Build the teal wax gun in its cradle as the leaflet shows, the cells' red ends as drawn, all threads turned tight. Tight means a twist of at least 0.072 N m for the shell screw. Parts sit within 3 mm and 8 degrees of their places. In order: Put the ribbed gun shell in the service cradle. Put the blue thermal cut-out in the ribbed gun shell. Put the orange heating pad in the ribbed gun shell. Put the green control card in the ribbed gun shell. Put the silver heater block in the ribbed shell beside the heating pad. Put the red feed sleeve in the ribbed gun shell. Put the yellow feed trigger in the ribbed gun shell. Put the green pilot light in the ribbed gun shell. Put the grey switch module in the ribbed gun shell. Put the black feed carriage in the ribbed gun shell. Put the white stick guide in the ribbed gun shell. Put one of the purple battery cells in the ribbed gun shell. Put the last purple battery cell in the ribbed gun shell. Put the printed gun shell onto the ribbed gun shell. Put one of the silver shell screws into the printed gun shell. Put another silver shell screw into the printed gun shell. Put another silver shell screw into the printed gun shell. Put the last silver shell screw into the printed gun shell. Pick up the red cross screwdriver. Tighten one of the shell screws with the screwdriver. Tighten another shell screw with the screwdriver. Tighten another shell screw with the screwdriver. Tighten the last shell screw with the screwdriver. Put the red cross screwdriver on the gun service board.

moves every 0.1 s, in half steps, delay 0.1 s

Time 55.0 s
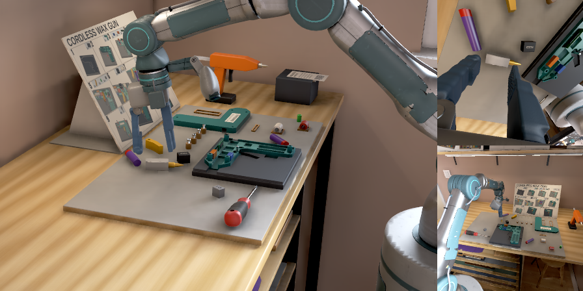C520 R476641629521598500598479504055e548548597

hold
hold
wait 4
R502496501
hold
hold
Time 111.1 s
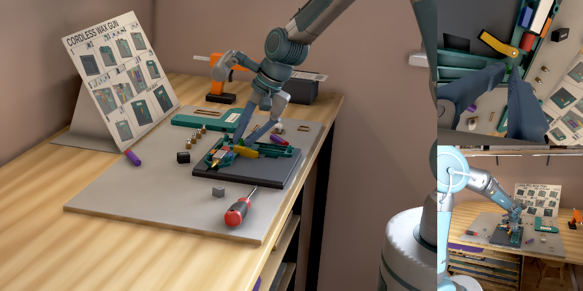C520 R516645658464593511411463526010e590521600

R501504498
R502504499
R502502499
hold
hold
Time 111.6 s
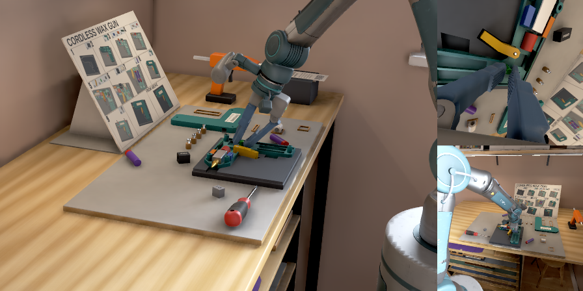C520 R516646658465593511411463526010e590521601

hold
R501500498
R499502498
hold
R501498498500500500510
R501496498499500502503
hold
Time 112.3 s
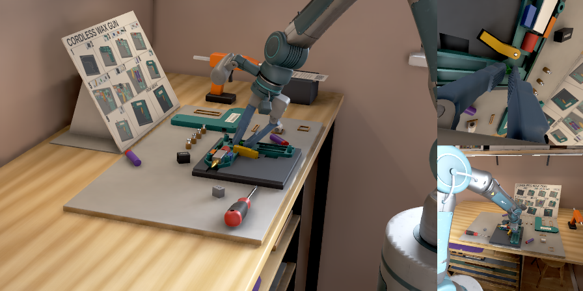C520 R516646658465593511411463526011e589522601

hold
hold
hold
hold
R501492498
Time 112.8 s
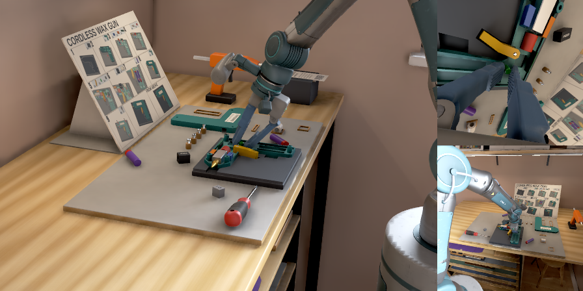C520 R516646658464593511411462526013e589522601

R501482498
R501470496
R502460492501496498508
R496458468501486496500
R489462437504472493500
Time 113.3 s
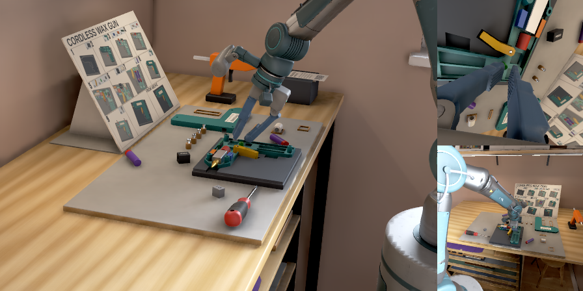C520 R516639656465593510410464523020e592520597

R483474404505458489500
R478486384504446487500
R477494375502442486500
R477498373499440487500
R478498371498440491500
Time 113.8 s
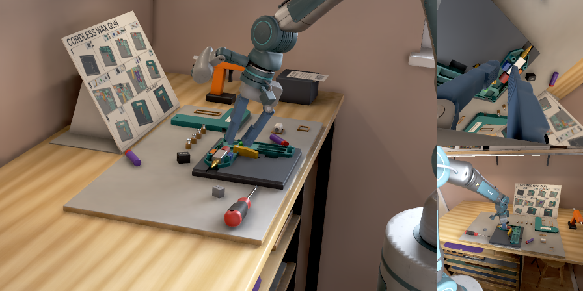C520 R510636629473596499406474480021e592517588

R479500374498438493500
R479504380497442495500
R480508391495448496500
R484514408495458496500
R488520430494466498500
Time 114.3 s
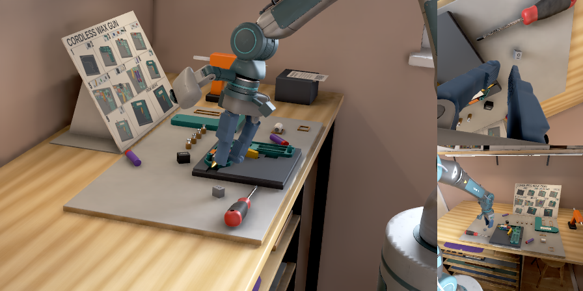C520 R505638601482597487424478439021e588517582

R494526455496478499500
R498526477496488501500
R501516490498496501500
hold
hold
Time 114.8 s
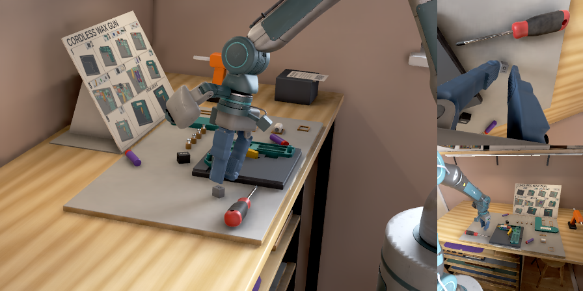C520 R504643594483597483431476432021e584519582

R500498500
hold
hold
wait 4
R501510498
R499522496
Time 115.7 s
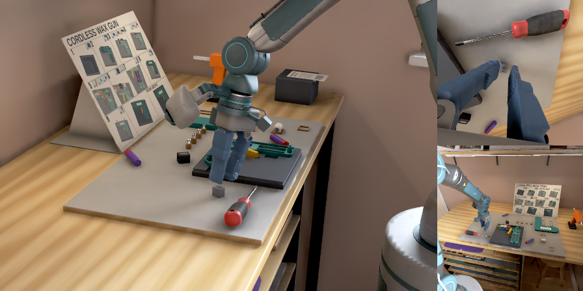C520 R503643594483597483431476432021e584519582

R499528496
R501522498
R502516501
R502510501
R502504501
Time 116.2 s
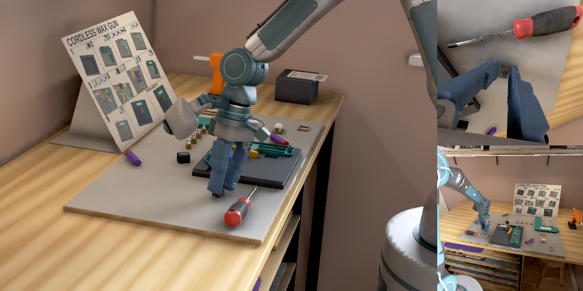C520 R503649594483597483431476432021e580521583

hold
hold
R502498499500500500479
hold
hold
hold
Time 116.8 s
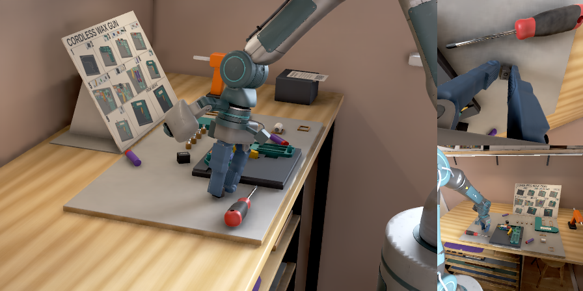C520 R503650594483597483431476432015e580521583

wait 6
R502498501
hold
hold
R502498501
hold
hold
R502490499
R502480499
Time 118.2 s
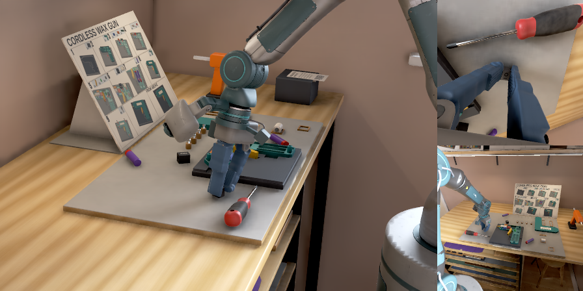C520 R503650594483597483431476432015e580521583

R502466499
R503458503502494501500
R511450528506474500500
R519446557509450496500
R530456585512426495500
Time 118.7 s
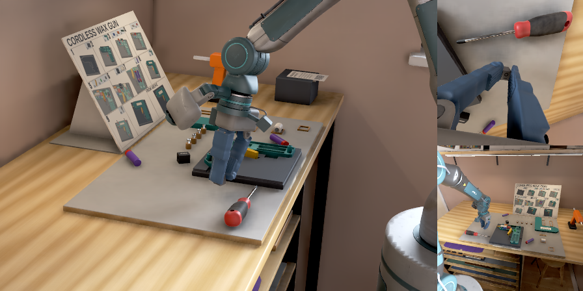C520 R504640598485598484439478424015e585519583

R534472603512410493500
R538488610512402493500
R539496613508400492500
R540498611505400491500
R539500613501400490500
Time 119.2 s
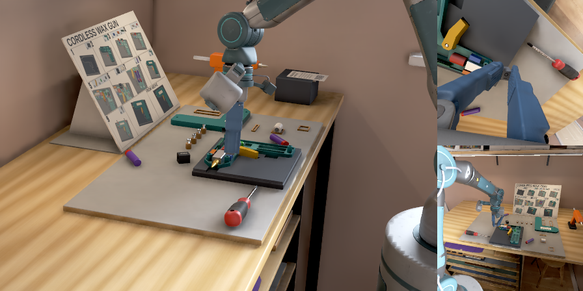C520 R513635624502599486513486402015e582522593

R538500610499400489500
R537500608495402488500
R535502599493410490500
R531506590491420489500
R526512572492434492500
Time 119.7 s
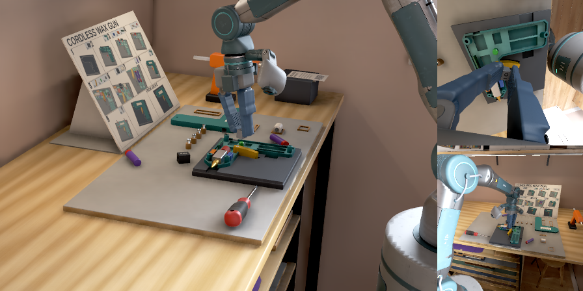C520 R522636650520597489580478444015e575530606

R520518555493448494500
R514526533497470495500
R506530514499486498500
R501520502
hold
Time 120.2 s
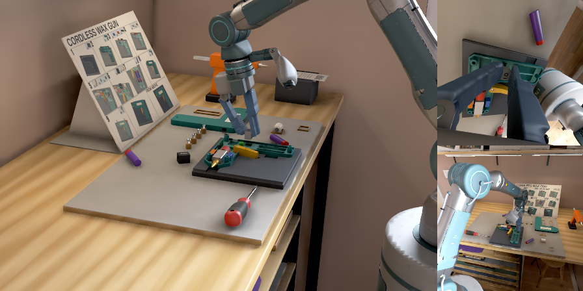C520 R525642661527596492592472473015e572535611

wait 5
R501498496
hold
hold
R501496498
hold
hold
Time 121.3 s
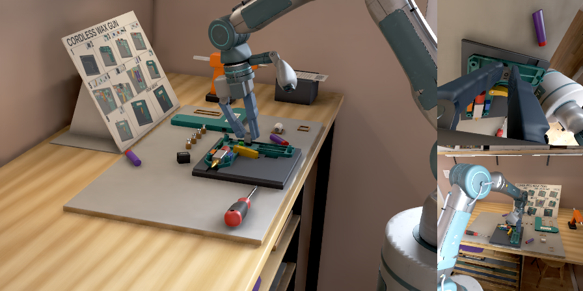C520 R525642661527596492592472473015e572535611

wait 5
R502502499
R502508499502500499500
R502510499
R501506496
R501504496
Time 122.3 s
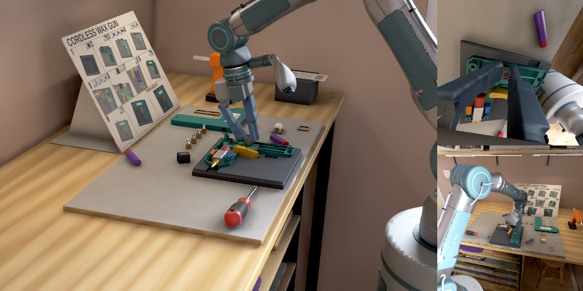C520 R525644661528596493592471473015e571535612

hold
R502502499
R502502499
hold
hold
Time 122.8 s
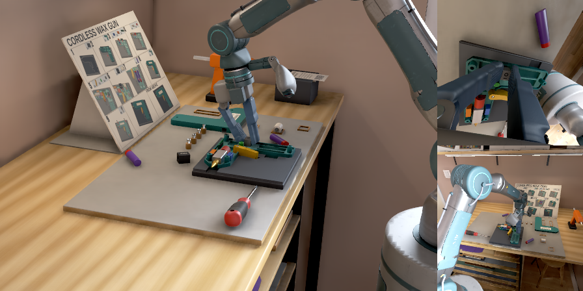C520 R525645661528596493592472473015e571535612

hold
R503498497
R503500497
hold
R503500497500500500510
R503500497500500500503
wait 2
R501500498
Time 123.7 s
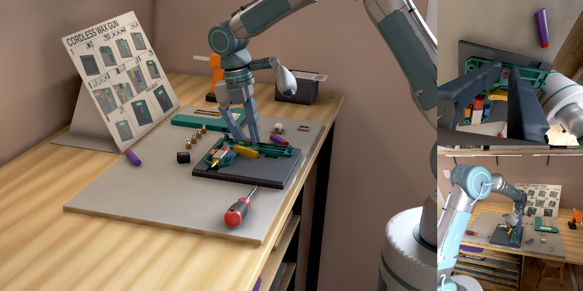C520 R525645661528596493592472473017e571535612

hold
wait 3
R503492497
R503484497
R503470497
R497462495500498500512
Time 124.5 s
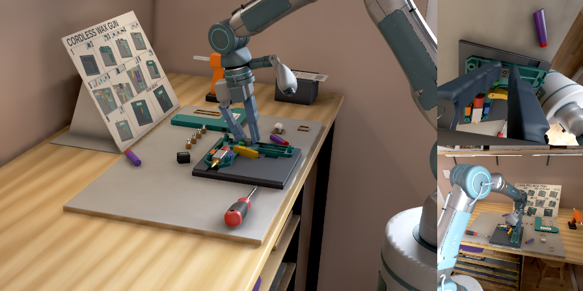C520 R525643661528596493592471473018e572534611

R471462484500486500500
R438470470501472498500
R408480456501460498500
R394490448501452498500
R394496448499452498500
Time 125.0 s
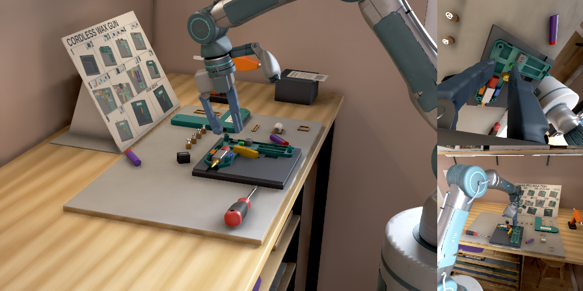C520 R509637653530595500595470497030e564537606

R399500451499454496500
R416504460499462496500
R431510464499470498500
R454516477501480498500
R475520487500488500500
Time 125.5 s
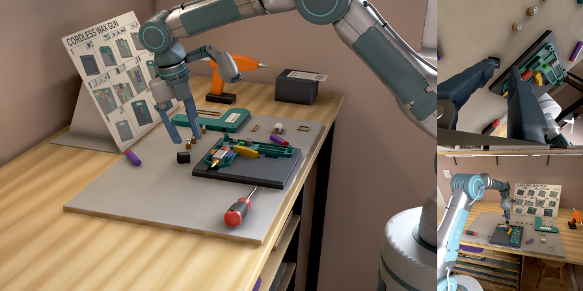C520 R488640644532594510590466527030e550547601

R491514495500494500500
R499504498
hold
hold
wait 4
R504496499
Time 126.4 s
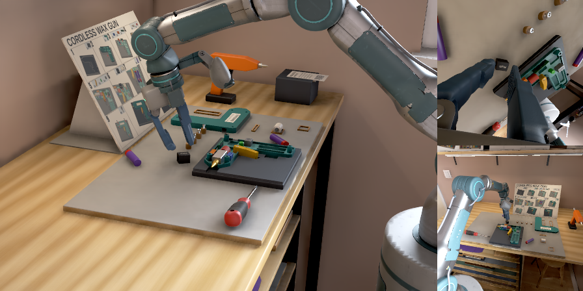C520 R487641644532594510590467529030e549549601

hold
R502498499
hold
hold
hold
hold
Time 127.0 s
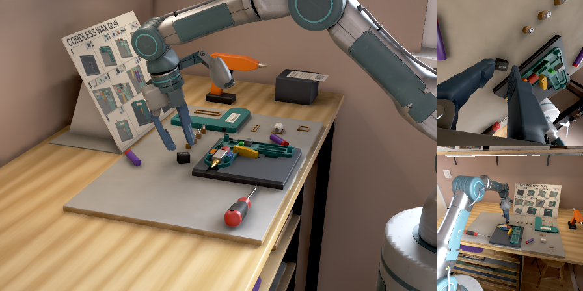C520 R487641644532594510590467529030e549548601

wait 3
R506508500
R510520501
R508528500
R504524499
R501516498
R501510498
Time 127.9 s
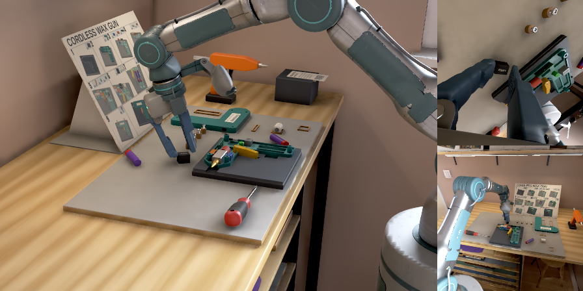C520 R488647644532594510590466529030e548550602

hold
hold
hold
R502496499500500500488
hold
hold
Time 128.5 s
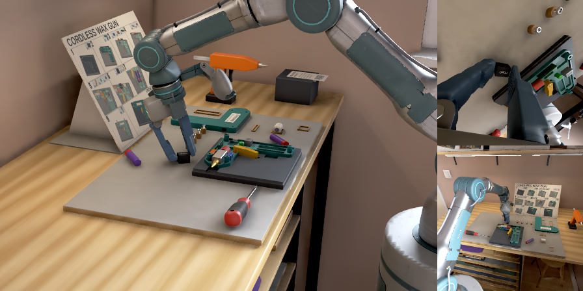C520 R488648644532594510590466529030e548550602

R501498498
hold
hold
hold
R502498499499500502490
hold
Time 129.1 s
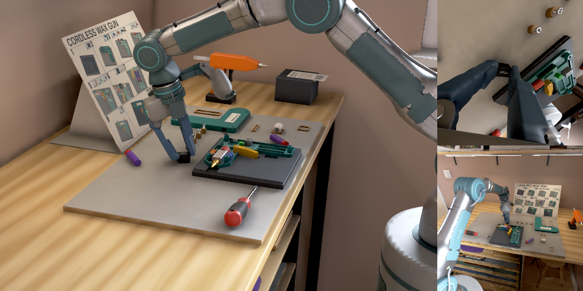C520 R488648644532594510590467529024e548550602

hold
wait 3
R502490499
R502480499
R502466499
R504458499502506501500
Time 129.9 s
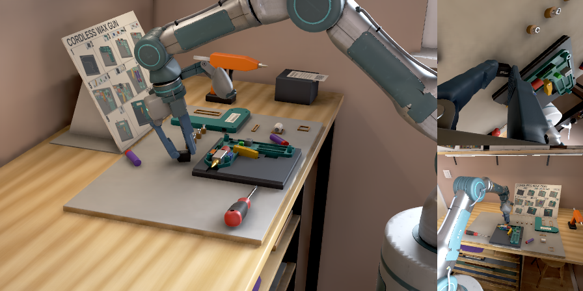C520 R488646644532594509590467529024e549548601

R514456502504536509500
R526460505506568516500
R535470510507588521500
R537480508505594520500
R537488508500598516500
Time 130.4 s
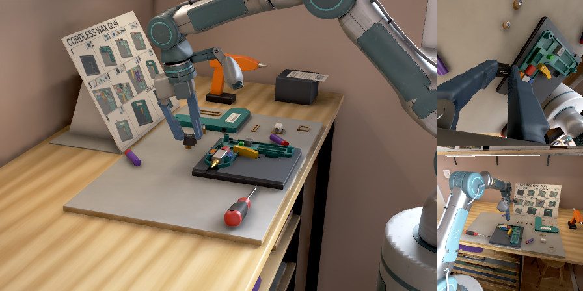C520 R493637645523597501596477482024e559540603

R537490508496598513500
R535494508493598510500
R535496508492598506500
R535496508489598503500
R535498508485596500500
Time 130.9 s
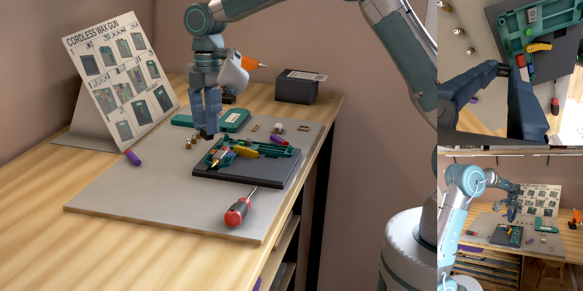C520 R502636648507598484549483415024e570534607

R533500507484588500500
R529500506484578498500
R526500505487564496500
R520504501487550494500
R513514499492530498500
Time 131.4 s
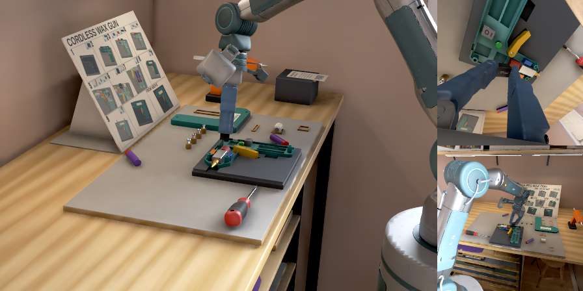C520 R509636650493596471484470406024e577531611

R506522500496514499500
R502516499
R502506499500502500500
hold
hold
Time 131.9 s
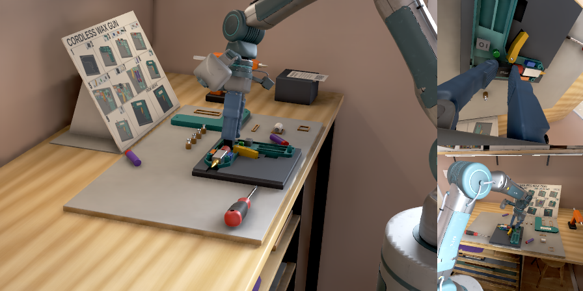C520 R510640650491595469473468409024e577532612

hold
hold
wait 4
R501502496498500499500
R501508496
R501510498
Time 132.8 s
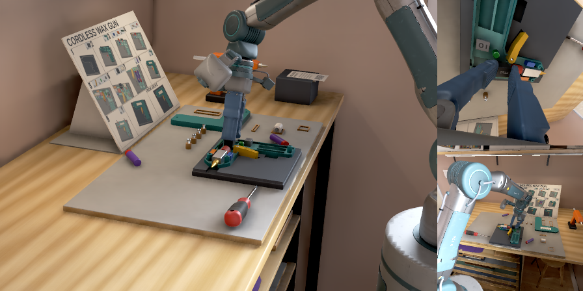C520 R510641650491594468473467409024e576533613

R501506498
R501504496
R501504496
hold
R502500499
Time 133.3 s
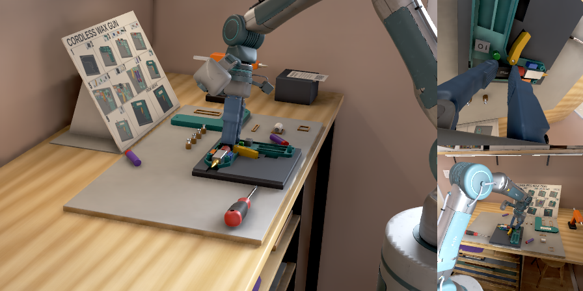C520 R510643650491594468473467409024e576533613

hold
hold
R501496498
R501490498
hold
R503492497
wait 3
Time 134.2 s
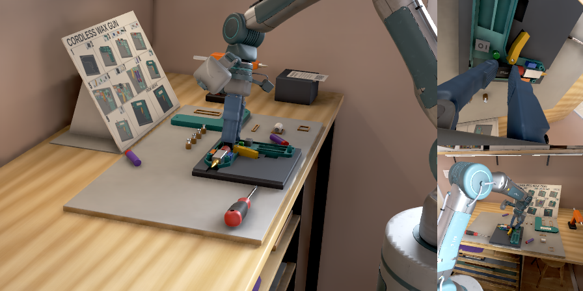C520 R510642650491594468473467409024e576533613

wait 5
R501500498498500501500
R501502498
R501504498
R501502496
R503502497
hold
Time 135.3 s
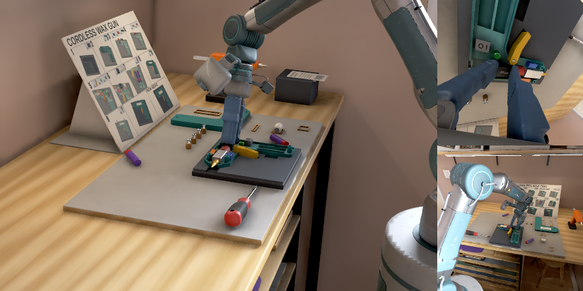C520 R510643650491594467474466410024e576533613

hold
R501498496
R501494496501500498500
hold
hold
hold
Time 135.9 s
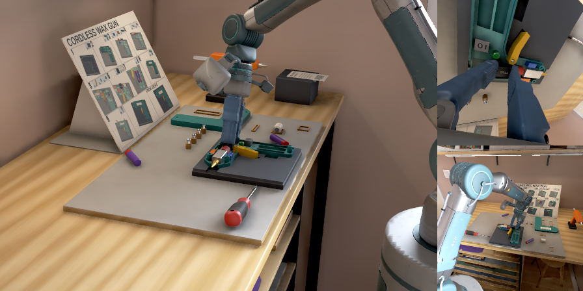C520 R510642650491594467473466410024e575533613

R502498499
R502500499
R502502499
R501504498
hold
hold
hold
R501500496
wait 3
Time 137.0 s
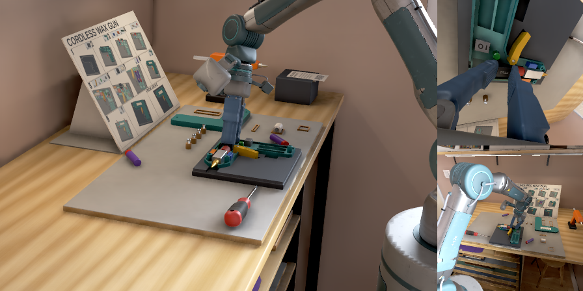C520 R510643650491594468473467410024e575533613

hold
hold
hold
R501502496
hold
hold
R501498496
R501496498498502501500
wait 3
R501496496
hold
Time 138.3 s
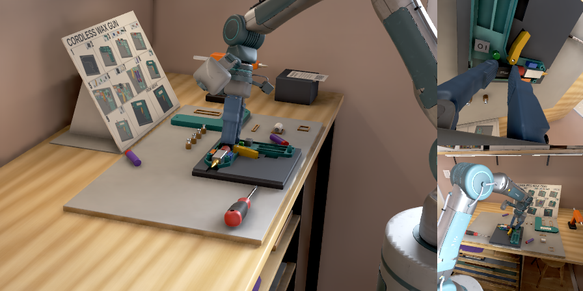C520 R510642650490594467473466410024e576533614

hold
hold
R502496499
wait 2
R501498496501498498500
hold
R501500498500500500500
hold
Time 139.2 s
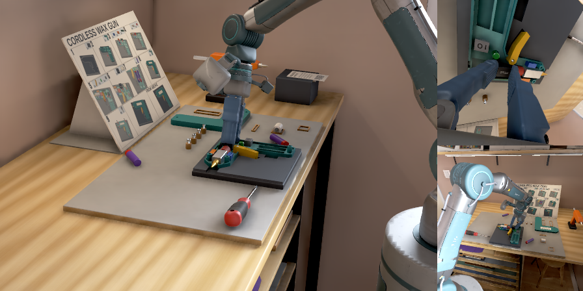C520 R510642650492594467473466410024e575534614

R502500499
R503500497
R501500496
hold
R501498498
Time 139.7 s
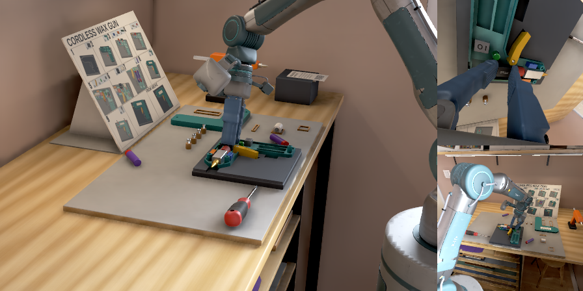C520 R510643650491594467473466410024e575534614

hold
hold
hold
R501498496
hold
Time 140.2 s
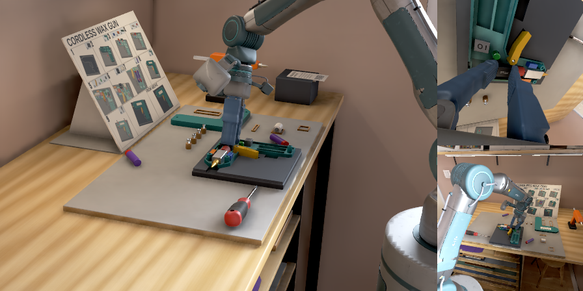C520 R510643650491594467473466410024e575534614

R501498496500500500510
R503496497500500500503
hold
hold
R501498498
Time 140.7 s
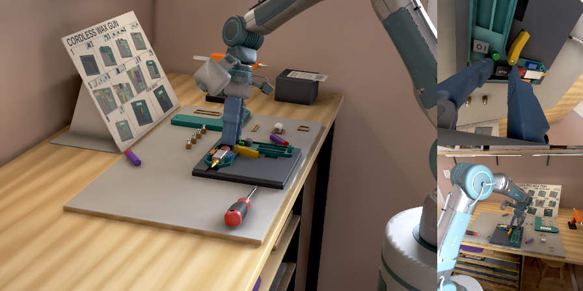C520 R510643649491594467473466410027e575534614

hold
hold
hold
hold
hold
R501490496
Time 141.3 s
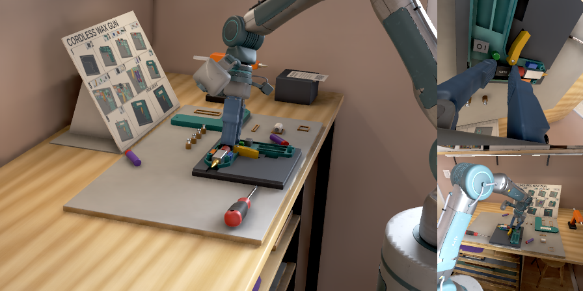C520 R510643650491594467473466410027e575534614

R501482496
R501470496
R505464504500500500505
R523466529
R545476562502500501500
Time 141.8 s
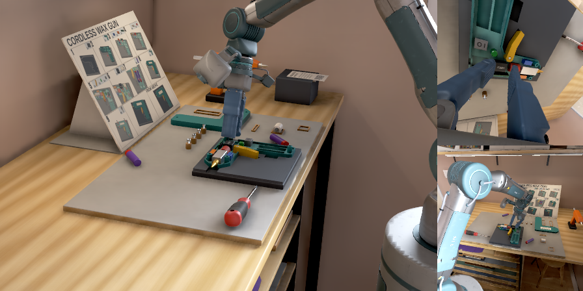C520 R511637651491594467473466410032e577532613

R566486591502500499500
R574494606502500499500
R577498611502498499500
R579500611504498499500
R574498606
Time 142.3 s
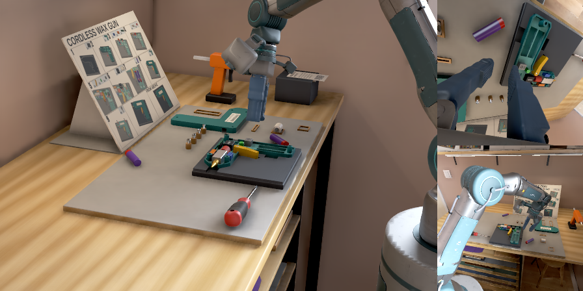C520 R529636678491594468474467409032e584537625

R572500601
R559508585502500499500
R549514570
R532522542
R519524522502500499500
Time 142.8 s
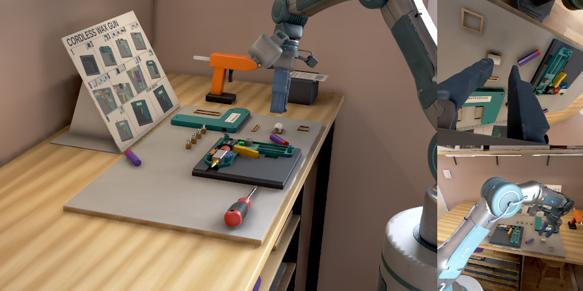C520 R543639698492595469473468409032e588545637

R507516506
R504504501
R502498499
hold
hold
hold
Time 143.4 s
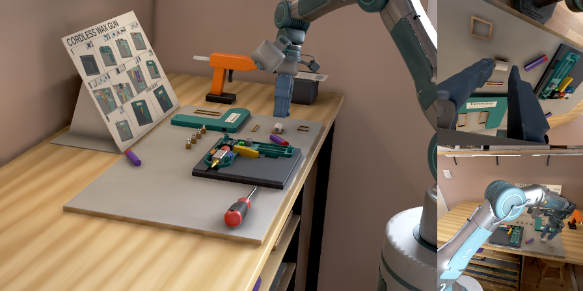C520 R544641699492595470473469409032e588546638

hold
R501496496
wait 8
R500510494
R498522491
R498526491500502500500
R499522496
